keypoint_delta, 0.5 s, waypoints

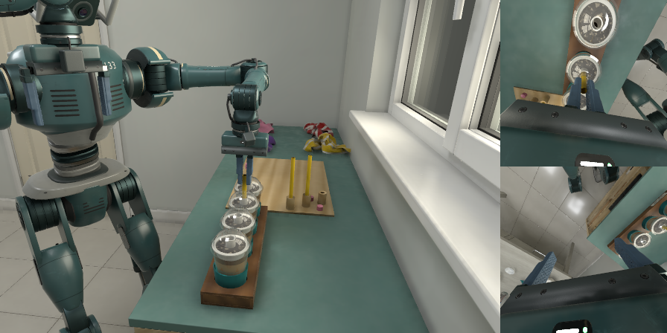R -325 139 625, 0 100 0, 70 0 72, 110. L -9 344 804, -1 100 0, -99 -1 13, 11. Base. Camera 530, 1 36 93, 100 -1 0

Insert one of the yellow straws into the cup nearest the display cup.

R500499500 L498510498485501502519500499 B500500500
